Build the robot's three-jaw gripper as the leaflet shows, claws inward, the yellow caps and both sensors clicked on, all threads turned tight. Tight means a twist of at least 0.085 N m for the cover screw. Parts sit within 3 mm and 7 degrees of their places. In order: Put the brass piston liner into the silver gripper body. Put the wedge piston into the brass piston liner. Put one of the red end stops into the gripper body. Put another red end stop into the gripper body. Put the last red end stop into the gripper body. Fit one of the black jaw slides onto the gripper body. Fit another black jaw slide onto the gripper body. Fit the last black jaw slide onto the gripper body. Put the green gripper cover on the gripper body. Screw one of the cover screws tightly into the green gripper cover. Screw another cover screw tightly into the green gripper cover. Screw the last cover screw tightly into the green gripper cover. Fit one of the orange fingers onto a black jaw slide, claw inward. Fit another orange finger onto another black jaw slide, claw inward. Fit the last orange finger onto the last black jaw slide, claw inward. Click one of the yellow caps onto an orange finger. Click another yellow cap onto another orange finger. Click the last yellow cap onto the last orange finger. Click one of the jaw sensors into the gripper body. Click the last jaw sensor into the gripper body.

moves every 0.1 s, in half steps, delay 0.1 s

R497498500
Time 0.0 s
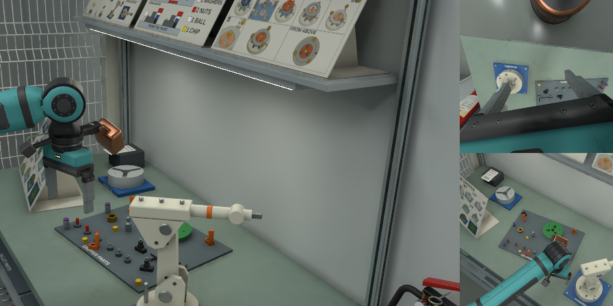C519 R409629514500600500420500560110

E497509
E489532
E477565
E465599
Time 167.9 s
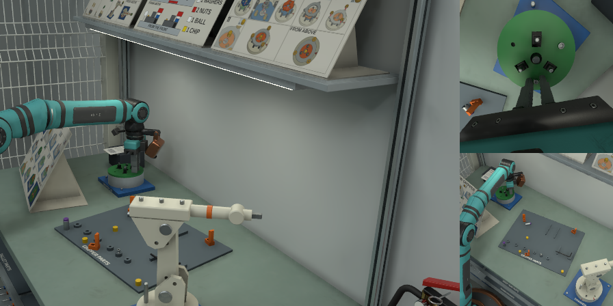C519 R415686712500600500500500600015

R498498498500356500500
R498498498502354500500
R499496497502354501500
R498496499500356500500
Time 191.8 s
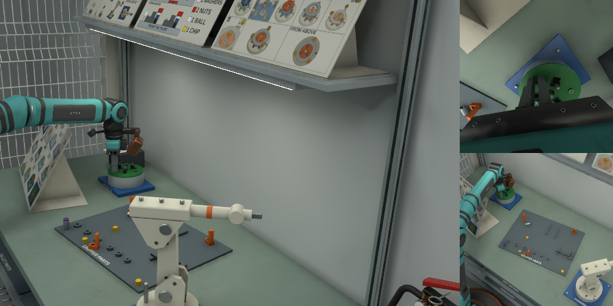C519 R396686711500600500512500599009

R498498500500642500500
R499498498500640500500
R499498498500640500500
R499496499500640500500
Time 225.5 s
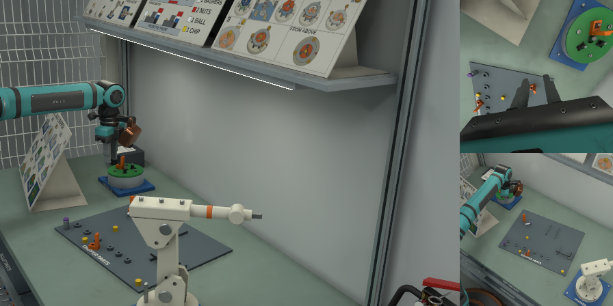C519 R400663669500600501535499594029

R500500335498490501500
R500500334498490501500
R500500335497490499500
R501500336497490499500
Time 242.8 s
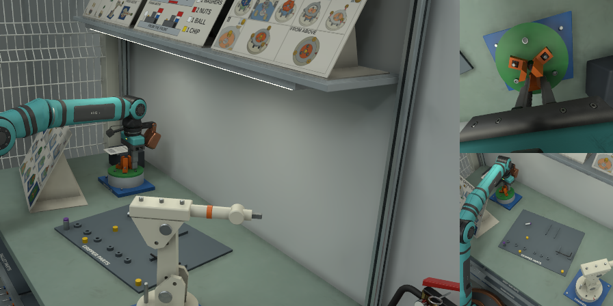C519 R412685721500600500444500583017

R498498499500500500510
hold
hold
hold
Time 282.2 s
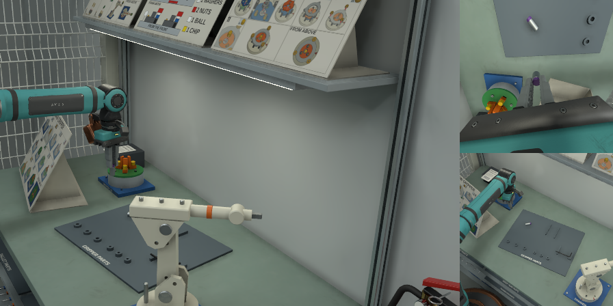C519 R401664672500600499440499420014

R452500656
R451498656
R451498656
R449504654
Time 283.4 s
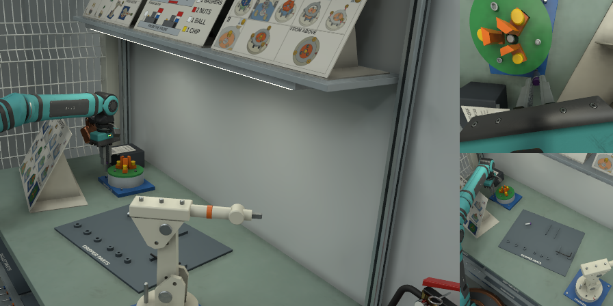C519 R385686724500600500441500419014

hold
hold
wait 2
R500502497499500498500
R500506497
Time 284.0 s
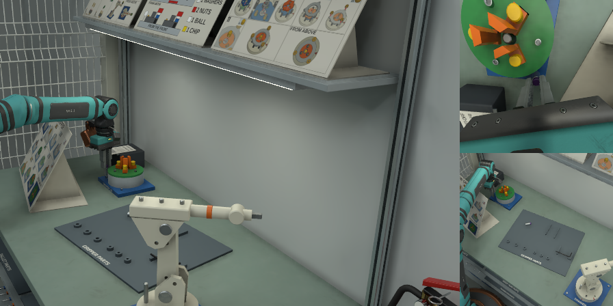C519 R385687724500600500441500419014

R499510498
R499512498
hold
hold
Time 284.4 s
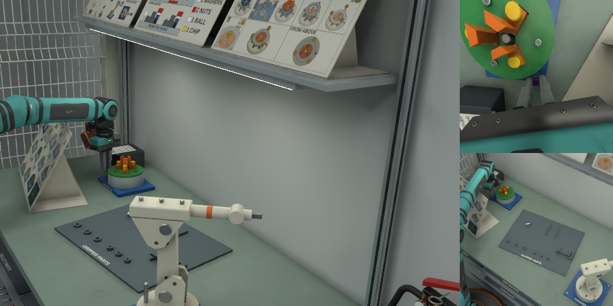C519 R385689724500600499441500419014

hold
hold
R499500498
R499504498
R499510498
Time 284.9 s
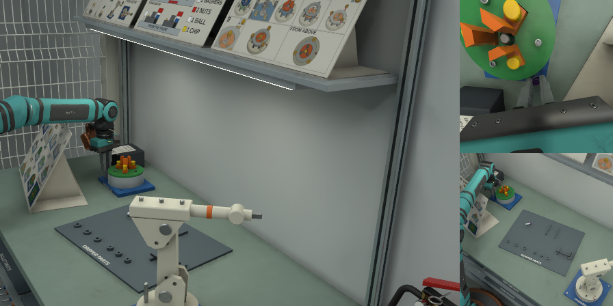C519 R385690724500600500441500419014

R499512498
R499514498
R499520498
hold
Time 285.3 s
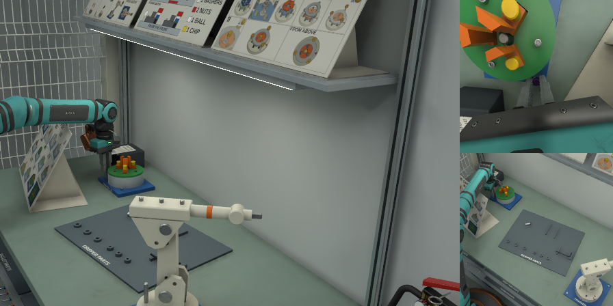C519 R385691724501600500441501419015

hold
R499516498
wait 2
R499506498
R499496498
R499494498
hold
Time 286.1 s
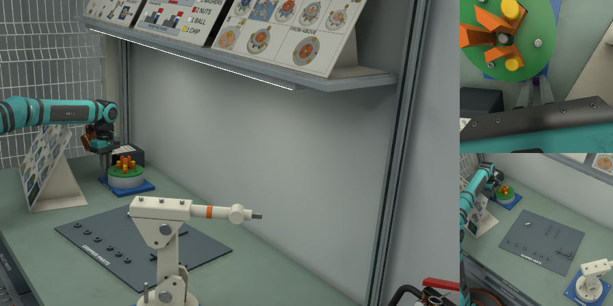C519 R385691724500600499441500419015

hold
hold
R499492498500500500514
hold
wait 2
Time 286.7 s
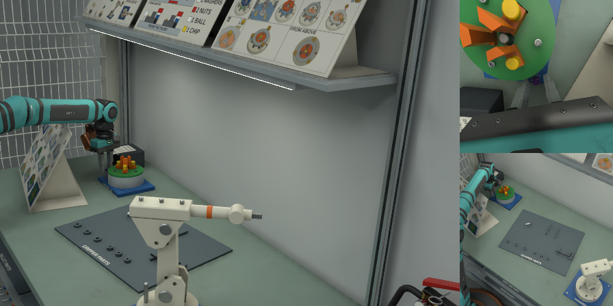C519 R385690724500600499441500419029

R499484496
R501456494
R504436472
R512434439
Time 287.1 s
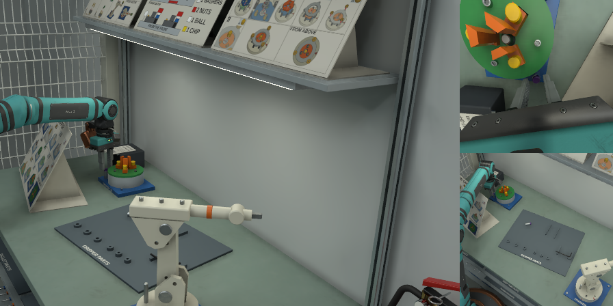C519 R386685723500600499441500419029

R520450399
R526470370
R530486354500522500500
R530494352500560500500
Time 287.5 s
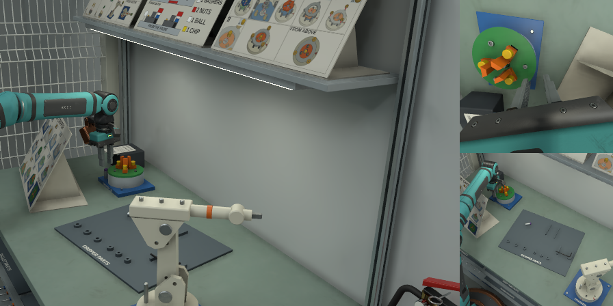C519 R389679705500600500439500421029

R529496357500596500500
R525498368500620500500
R522498379498632499500
R520498388498636499500
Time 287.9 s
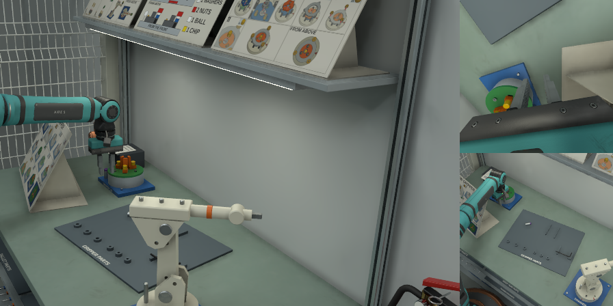C519 R394679682500600500405500470029

R519498393498636499500
R520498392500636498500
R522504390500632498500
R523512385499628498500
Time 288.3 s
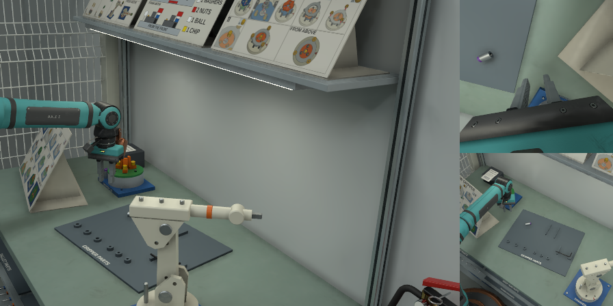C519 R398679664500600500411500546029

R518532400500606500500
R512556430500572500500
R506560462500540500500
R502542484
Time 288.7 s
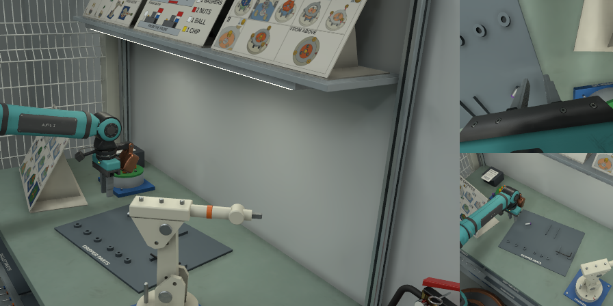C519 R401687651499600501444499583029

R499518494
hold
hold
hold
hold
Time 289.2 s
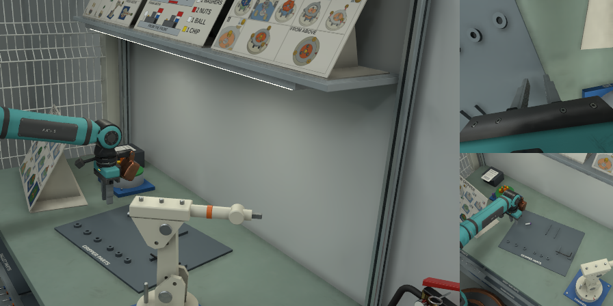C519 R401690651500600500446500584029

hold
R497498501
hold
hold
R497496501
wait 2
R498472499
R498444499
R498408499
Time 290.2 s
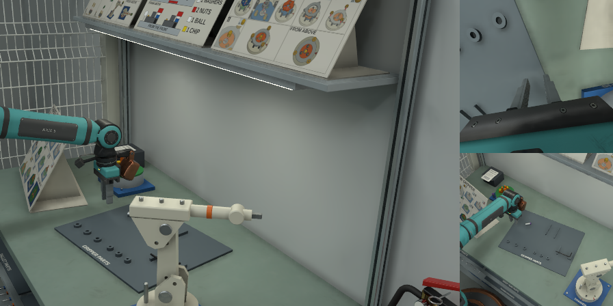C519 R401688651500600500446500584029

R498390499
R498390499
R498404499
R497428501
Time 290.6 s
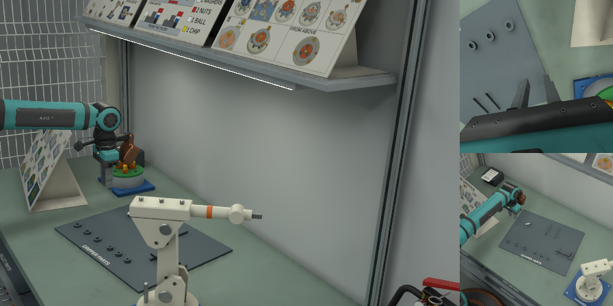C519 R401671651500600500446500584029

R497450501
R498464499
R498472499
R498480499
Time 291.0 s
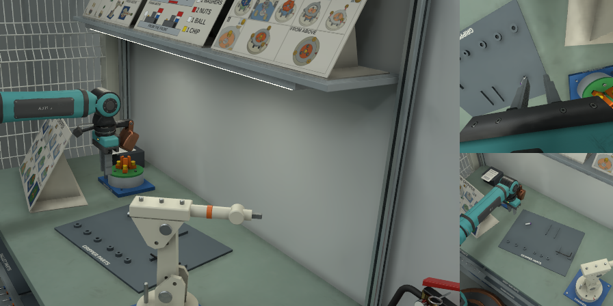C519 R401662651500600500446500584029

hold
hold
hold
R505492496499502502505
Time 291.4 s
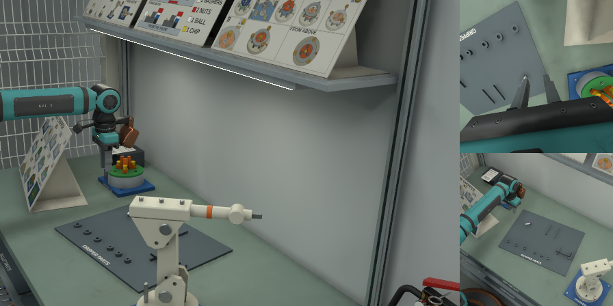C519 R401661651500600500446500584029

R515492495500504504500
R531512492501514513500
R545536488501526524500
R554558484500542538500
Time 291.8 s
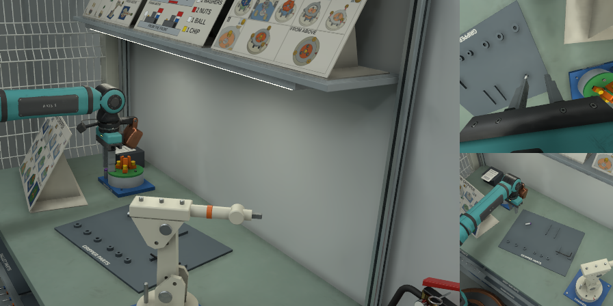C519 R405662650494600501451496587034

R559568485498552549500
R559572484493558557500
R558572483488560560500
R554574486484558558500
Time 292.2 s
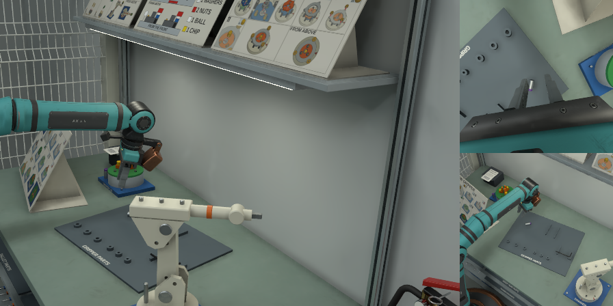C519 R415674647465594505483489598034

R549576486482552556500
R537580491483540545500
R526580494486528534500
R512570495491516521500
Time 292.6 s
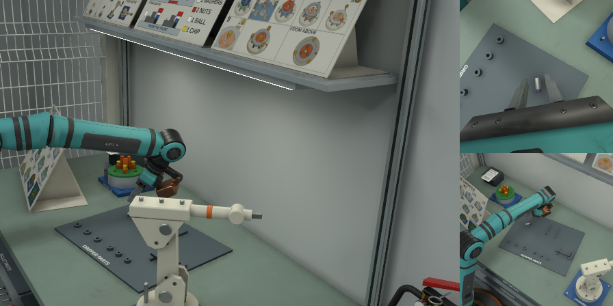C519 R422688646442581508511498599034

R504556498
R498534498
hold
hold
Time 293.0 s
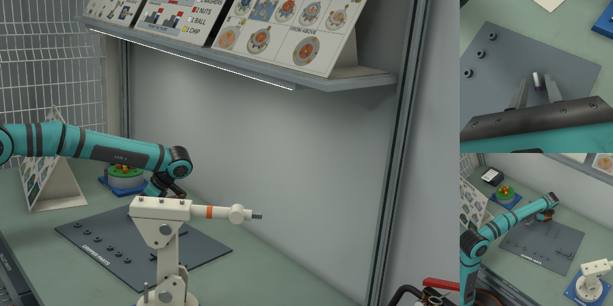C519 R423696645439578509515500599034

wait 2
R498504500
R498510500
R498516500
R498516500
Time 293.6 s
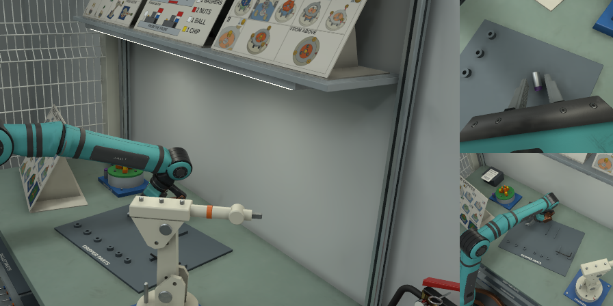C519 R423697645439579509515500599034

hold
hold
hold
R498498498
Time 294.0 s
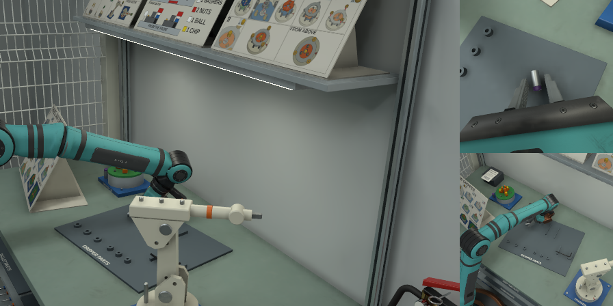C519 R423699645439579509514500599034

hold
hold
R498498500500500500466
hold
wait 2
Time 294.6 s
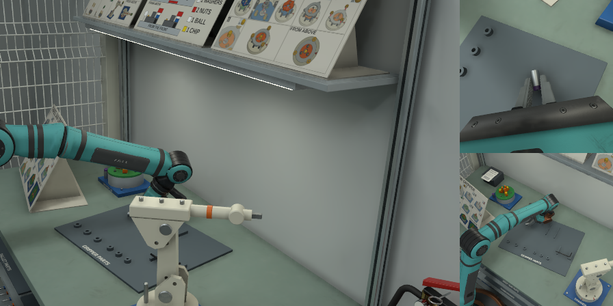C519 R423699645439578509514500599017

R498490498501500496500
R498476498503498492500
R502470500508490473500
R508476501517482447500
R512484500522474424500
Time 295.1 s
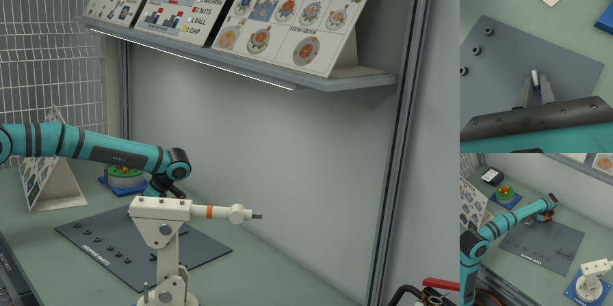C519 R424696645445583509512496599016

R516490500524472411500
R518490501521472407500
R520490500519474402500
R520488499517476401500
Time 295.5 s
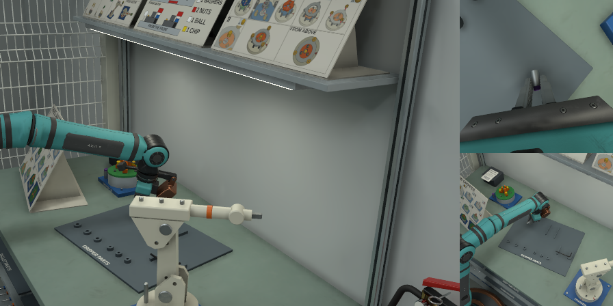C519 R427695646487598516491483598016

R519488496515478399500
R517488495511482398500
R517490496509488397500
R513492498506492408500
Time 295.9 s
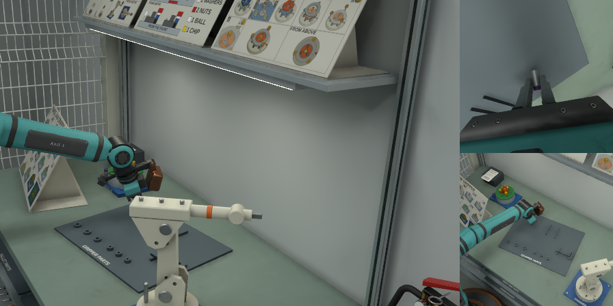C519 R430694645538589524470487595016

R506496500504494430500
R504502501503496448500
R501504503502496465500
R499504502504498478500
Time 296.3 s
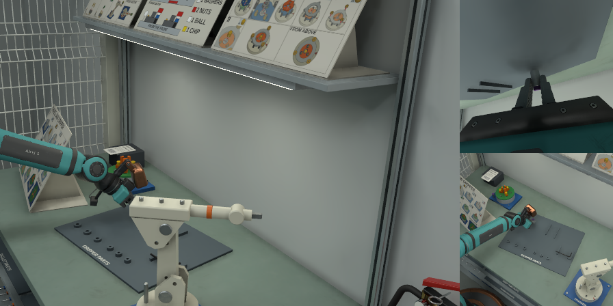C519 R432694645569567527465499594016

R497500501502498490500
hold
hold
hold
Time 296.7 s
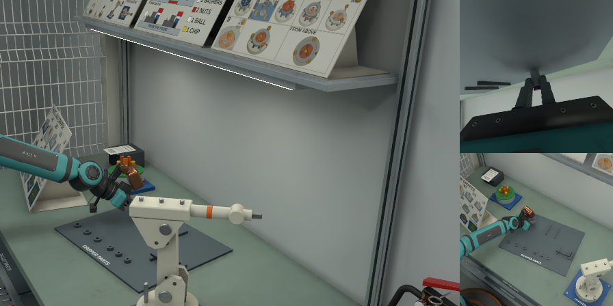C519 R432695645573562529463500593016

R498498499499500502500
R497502501499500504500
R498506499
R498508499
R498506499
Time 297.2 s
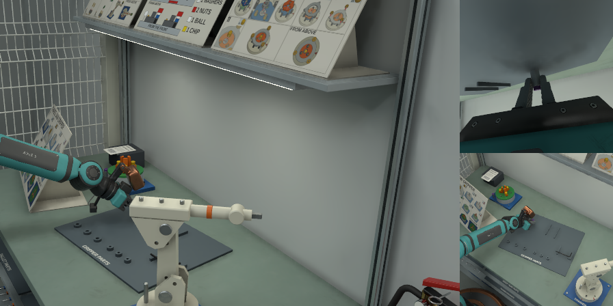C519 R432695645572563528463500593016

hold
R498502499
R498502499499500502500
hold
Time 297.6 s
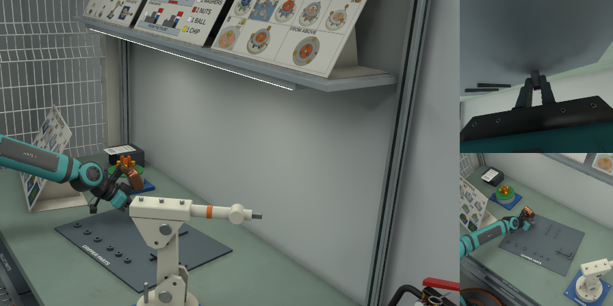C519 R432696645572563528463500593016

hold
hold
R498502499499500502513
hold
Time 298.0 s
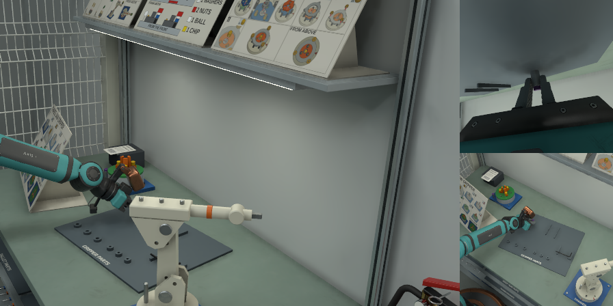C519 R432696645572563528463500593018

hold
hold
R498484499501502503500
R498460499504508506500
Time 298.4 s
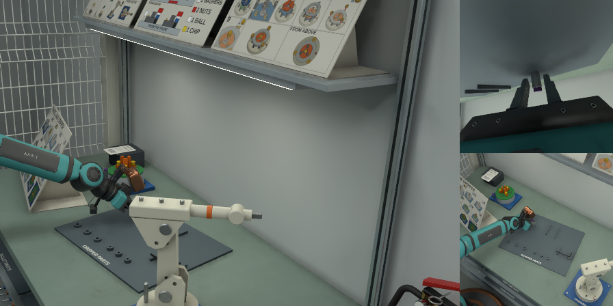C519 R432696645572564528464500593029

R497446497510526525500
R494450493517556556500
R494464494519578582500
R495478497515586598500
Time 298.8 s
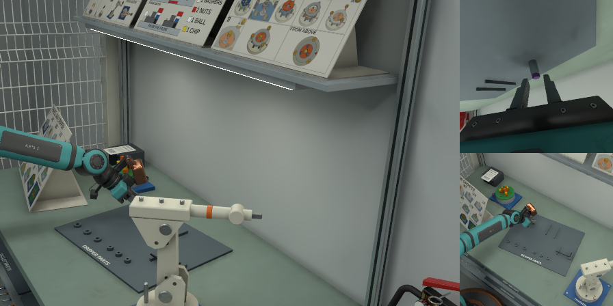C519 R432689644560578517490486599029

R494490501505582603500
R496504504496572600500
R499510506492556587500
R501510502493536559500
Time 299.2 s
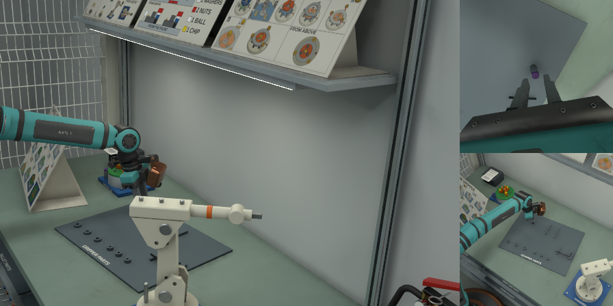C519 R432689645513599502538493592029

hold
R495498498
hold
hold
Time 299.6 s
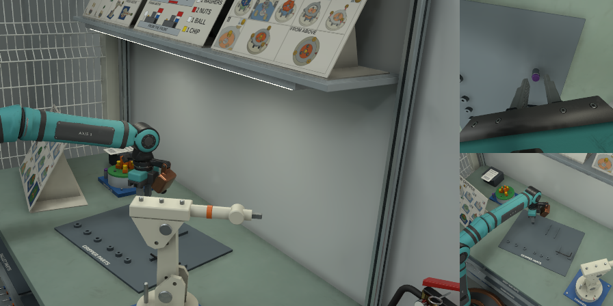C519 R432689645500600500546500589029

hold
hold
R497514499
R495528498
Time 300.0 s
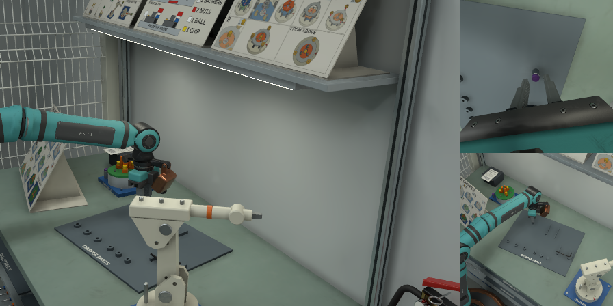C519 R432690645500600500546500589029

R495534498
R496524500
R496512500
hold
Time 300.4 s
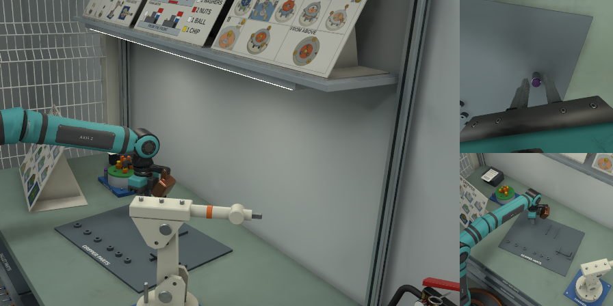C519 R432695645500600500546500589029

R497500499
hold
hold
R498498501500500500470
hold
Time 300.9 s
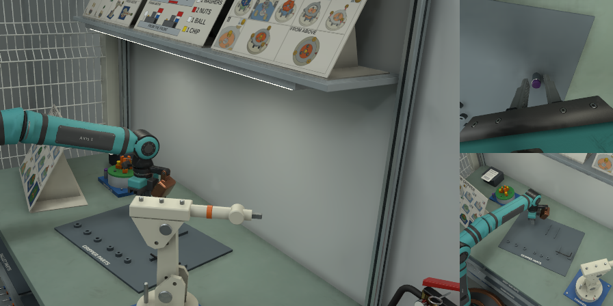C519 R431695645500600500546500589028

hold
hold
R496484502
R493460508
